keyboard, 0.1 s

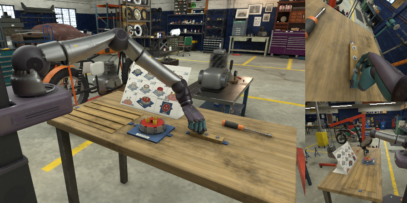R 203 480 883, 1 100 -2, 54 -2 -84, 11, tips 17 28 106, 18 65 108, 6 43 74, -10 40 66, -22 39 60. Base. Camera 489, 0 34 94, 100 0 0

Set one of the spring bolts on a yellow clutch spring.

> x3 index 0 -1 0
